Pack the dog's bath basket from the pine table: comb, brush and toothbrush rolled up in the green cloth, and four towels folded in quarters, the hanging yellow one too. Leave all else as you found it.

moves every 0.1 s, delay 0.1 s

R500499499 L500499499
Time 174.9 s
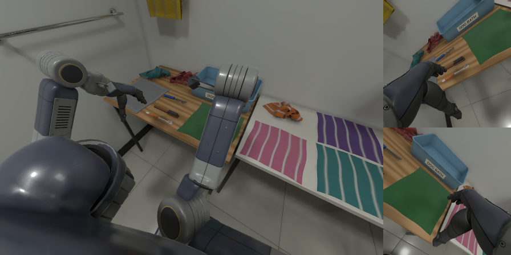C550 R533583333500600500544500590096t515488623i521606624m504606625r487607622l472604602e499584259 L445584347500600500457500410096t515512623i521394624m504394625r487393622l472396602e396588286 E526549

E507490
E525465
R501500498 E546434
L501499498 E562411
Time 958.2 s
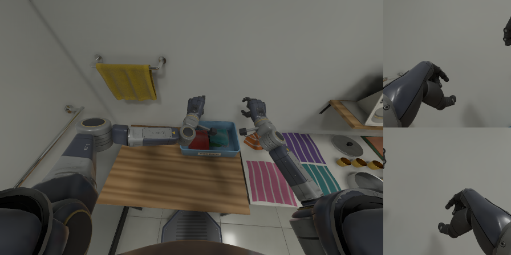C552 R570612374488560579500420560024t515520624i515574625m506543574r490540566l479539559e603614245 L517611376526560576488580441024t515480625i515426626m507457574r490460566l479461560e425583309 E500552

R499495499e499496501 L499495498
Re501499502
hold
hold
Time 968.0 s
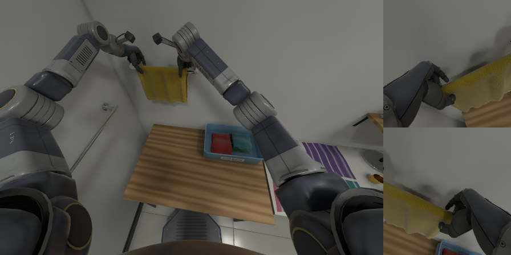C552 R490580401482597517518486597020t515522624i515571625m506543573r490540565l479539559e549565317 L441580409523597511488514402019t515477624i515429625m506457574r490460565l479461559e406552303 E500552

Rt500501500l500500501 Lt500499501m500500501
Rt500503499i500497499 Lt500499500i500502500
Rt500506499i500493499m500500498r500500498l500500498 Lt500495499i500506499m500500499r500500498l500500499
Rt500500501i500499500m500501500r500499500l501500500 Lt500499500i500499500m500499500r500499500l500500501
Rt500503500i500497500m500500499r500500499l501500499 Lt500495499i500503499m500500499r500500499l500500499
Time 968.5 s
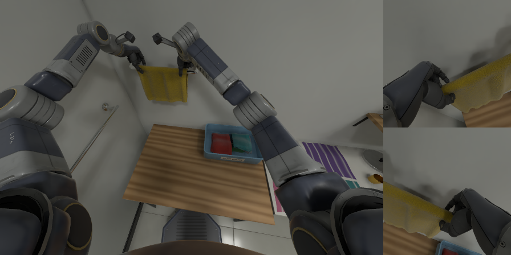C552 R490580401482597517518486597013t515527623i515566625m506543573r490540565l478539559e549565317 L441580409523597511488514402015t515474624i516432625m507457574r490460565l479461559e406552303 E500552

Rt500499500i500501500m500500501r500500501l500500501 Lt500500501i500500501m500500501r500500501l500500501
Ri500501500 Lt500497499i500502500m499500500l500500499
Rt500499500 Lt500492498i500506499m500500498r500500498l500499498
Lt500499500i500501500m500500501r500500501l501500500
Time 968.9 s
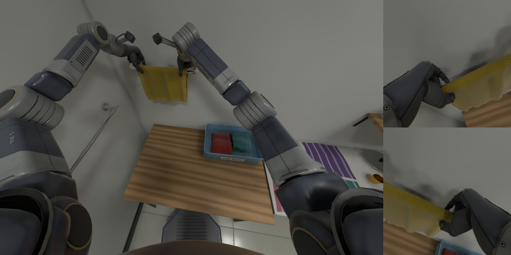C552 R490580401482597517518486597015t515526624i516567625m506543574r490540566l479539559e549566317 L441580409523597511488514402014t515474624i516433625m506457574r490460566l479461559e406552303 E500552

Rt500505499i500496499m500500499r500500499l500500499 Lt500496500i500502500m500500501r499500500
Rt500503500i500497500m500500501r499500500l501500500 Lt500502500i499500501r500500501l500500502
Rm500500501r500500501 Lt500497499i500501500
Rt500502500m499500500r500501500 Lt501492498i501506498m500500498r500500498l500500498
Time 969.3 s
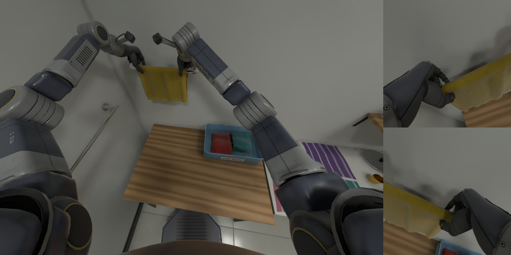C552 R490580401482597517518486597012t515527624i516565625m506543574r490540566l479539559e549566317 L441580409523597511488514402013t515474624i515435625m506457574r490460566l479461560e406552303 E500552

Rt500508499i500495499m500500497r500500497l500500498 Lt500498500i500501500m500499500r500500501l501500500
Rt501510498i501492498 Lt500494499i500504499m500500499r500500499l500500499
Rm500500497r500500497l501500497 Lt501490498i501506499m500500497r500500497l500500497
Rt501509498i501494499m500500497r500500497l501501497 Li501507498r500500497l501500497
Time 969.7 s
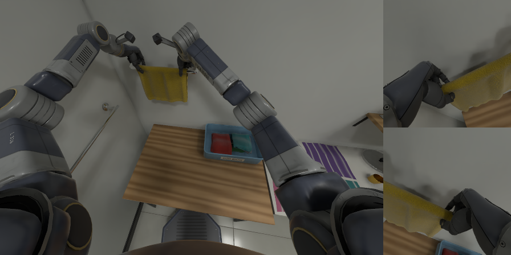C552 R490580401482597517518486597008t515530624i516562624m506543571r490540563l479539557e549566317 L441580409523597511488514402010t515473624i516438624m506456573r490460565l479461559e406552303 E500552

Rm500500497 Lm500500497r500500497
Rm500500497r500500497l500500498 Lt501490498i500505499m500500497r500500497l501499498
Rt501510497i501494498m500500497r500500497l500500498 Lm500500497l500500498
Rm500500497l500500498 Lm500500497r500500497l500500498
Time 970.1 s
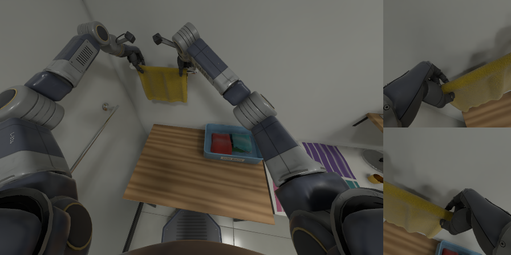C552 R490580401482597517518486597007t515530624i516561625m506544568r490540560l479540554e549566317 L441580409523597511488514402008t515472624i516441624m506456568r490460561l479460555e406552303 E500552

Rm500500497r500501497l500501498 L502499499t501489497i501506498m500500497r500499497l500500498
R502499499t501510498m500500497l500501498 Lm500500497l500499498
Rm500501498 Lm500500497r500499498l500499498
Rr500501499l500501499 Lm500499498
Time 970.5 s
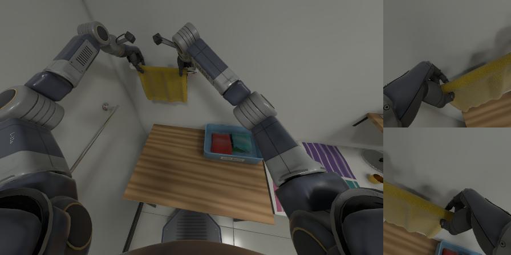C552 R490580401482597517518486597007t515530624i516561624m506544564r490541557l478541552e549566317 L441580409523597511488514402008t515472624i516441624m506456565r490459558l479460553e406552303 E500552

Ri500494498m500501499 Lt501489498r499499499l500499499
Rr499502499 Lm500499499
Lr500499499l500499499
Lr500498499
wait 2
R502498499 L502498499
R502497499 L502497499
R502496499 L502496499
R502495499t501511497 L502495499
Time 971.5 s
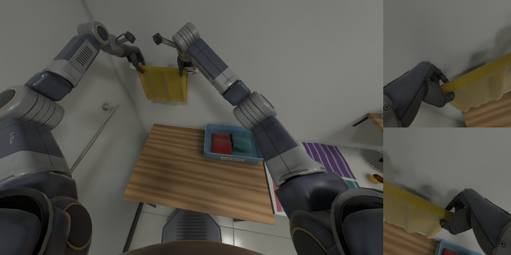C552 R490580401482597517518486597008t515530624i516561624m506545563r490543556l478542551e549566317 L441580409523597511488514402009t515472624i516441624m507455563r490457556l478458551e407552303 E500552

L502494498
R502494498 L502493498
R502493498 L502493498t501488497i501507498
R502492498 L502492498
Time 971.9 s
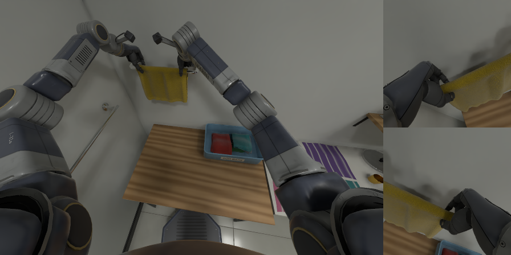C552 R490579401482597516518487597008t515529625i516561624m507545563r490543556l478542551e549565317 L441579408523597510488513402009t515472625i516441624m507455563r490457556l478458551e406551303 E500552

L502492498
R502493498 L502492498
hold
R502495499i501493498 L502495499
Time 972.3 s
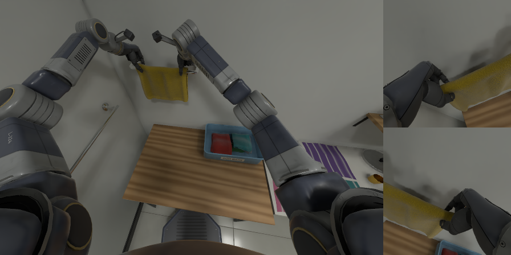C552 R491578401482597517518487597010t514528625i516561624m507545563r490543556l478542551e549565317 L441578408523597511488514402011t515473625i516440625m507455563r490457556l478458551e406551303 E500552

L502496499
R502497499 L502496499
R502498499 L502496499
R502498499
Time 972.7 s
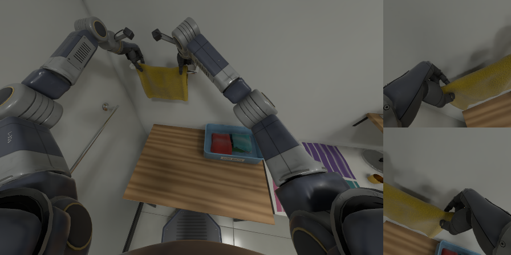C552 R490577401482597517518486597010t514528625i516561624m507545563r490543556l478542551e549564317 L441577408523597511488514402011t514473625i516440625m507455563r490457556l478458551e407550304 E500552

L502498499
R501500500
L501501500
R502501501 L501502501
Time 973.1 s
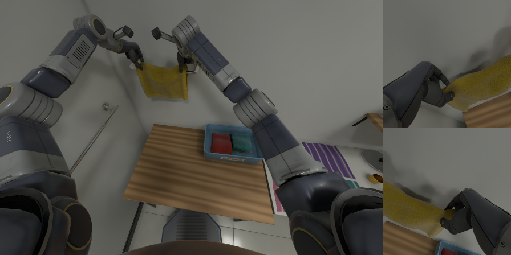C552 R490575401482597517518486597004t515533623i516560624m507545563r490543556l478542551e549563318 L441575409523597511488514402004t515469624i517444623m507455562r490457556l478458551e407550304 E500552

L501502501
R501501500 L501501501
R501501500 L501501500t500492498
R502501500 L502501500
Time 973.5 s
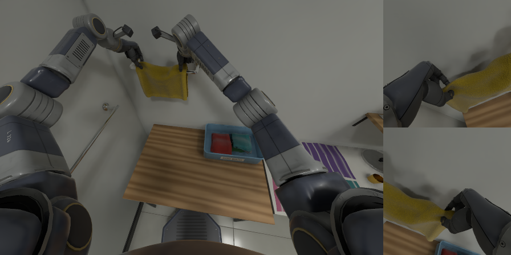C552 R490575401482597517518486597000t516536623i516557623m507545563r490543556l478542551e548563318 L441575409523597511488514402001t516467623i517446623m507455562r490457556l478458551e407550304 E500552

R502500500
L501500500
R501500500 L501500499
R501499499i500497500 Li500503499
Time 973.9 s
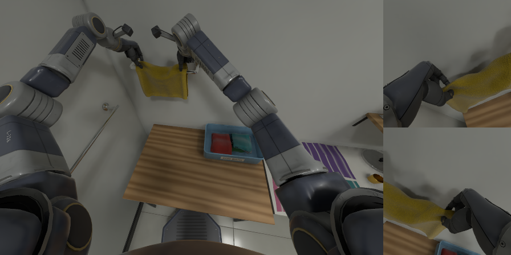C552 R490575401482597517518486597000t516537623i516557623m507545563r490543556l478542551e548563318 L441574409523597511488514402000t516465623i517446623m507455562r490457556l478458551e407549304 E500552

L501500499
R501499499 L502499499
R501498499t500505499i501496499 L502499499
L502498498
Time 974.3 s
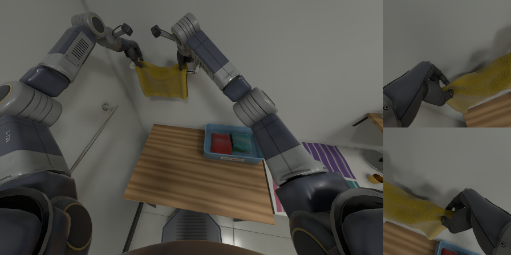C552 R490574401482597517518486597000t516537623i516557624m507545563r490543556l478542551e548562318 L441574408523597511488514402000t516465623i517445623m507455562r490457556l478458551e407549304 E500552

R501498498 L501497498
R502497498t500506499i500495499e500495501 L501497498
R502496498 L501496498
R502496498 L502496497
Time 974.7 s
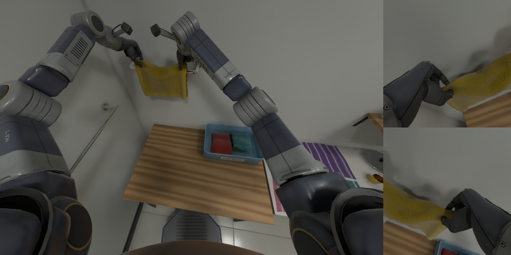C552 R490574400482597517518486597000t516538623i516557624m507545563r490543556l478542551e548562317 L441573408523597511488514402000t516464623i517445623m507455562r490457556l478458551e407549303 E500552

R501496497t500507498i501493498 L502496497
R501495497 L501496498
R501495498 L501496498
R502496498 L501496498
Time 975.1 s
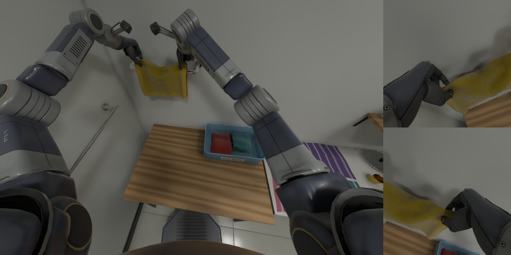C552 R490572400482597517518486597000t516538623i516556625m507545563r490543556l478542551e549561317 L441572408523597511488514402000t516464623i517445623m507455562r490457556l478458551e407548303 E500552

R502497498t500508498 L501496498
R502497498 L502496498
R501497498
Ri501492498
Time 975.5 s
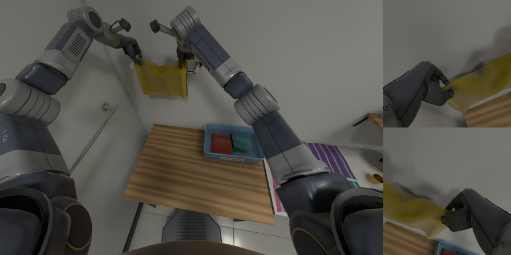C552 R490571400482597517518486597000t516538624i516557625m507545563r490543556l478542551e548560317 L440571408523597511488514402000t516464623i517445623m507455562r490457556l478458551e407548303 E500552

hold
Rt500508497 L501498498
Rt500509497i501491497
hold
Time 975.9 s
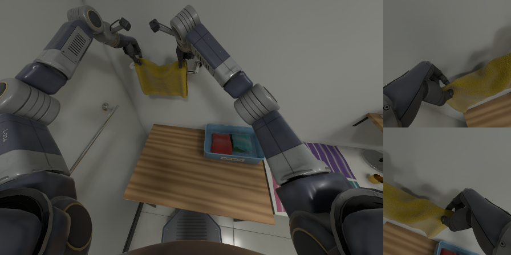C552 R490571400482597517518486597000t516538624i516556625m507545563r490543556l478542551e548560317 L440571408523597511488514402000t516464623i517445623m507455562r490457556l478458551e407547303 E500552

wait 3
Rt501511496i502490496 Lt501493498i501505499
Rt501513496i502488496 Lt501491497i501507498e505505504
Ri502488495 Lt500490497i501508498e507511507
Li501508497e508516507
Rt500513495i502487495 L502500498t501489497e509515508
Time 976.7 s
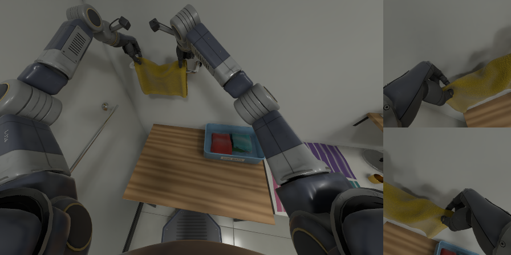C552 R490570400482597517518486597000t516538624i516556625m507545563r490543556l478542551e548559317 L440570408523597511488514402000t516464623i517446623m507455562r490457556l478458551e408549304 E500552

R502500498 Li502509497e511516509
Rt501513495 Le513515509
Lt501489496
R502497498 L501496497t500488496
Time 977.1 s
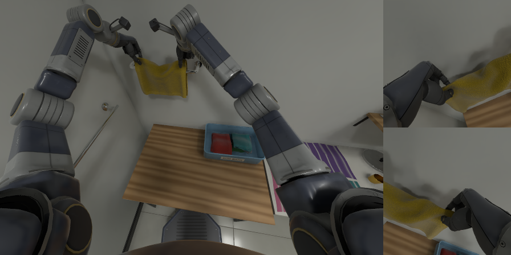C552 R490570400482597517518486597000t516539624i516556625m507545563r490543556l478542551e548559317 L441570408523597511488514402000t516464624i517446624m507455562r490457556l478458551e410555306 E500552

R502490497501500500500 L500490497501500500500
R501485497502500500500 L499485497502500500500
R502483496502500500500e498495500 L499483496i501510496e516511509
R502483495502500500500e500491500 L500483496502499500500
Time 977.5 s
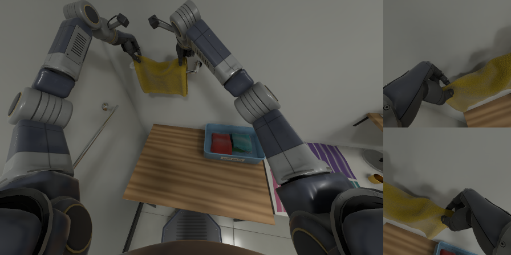C552 R490567400482597518518485597000t516539624i516556625m507545563r490543556l478542551e548558317 L440567407523597512488515402000t516464624i517446624m507455562r490457556l478458551e410554306 E500552

R503483495 L501485496
R503481495502501500500 L500481495502500500500
R502482494 L501482494502500500500
R502481494502500499500 L501480494502499500500
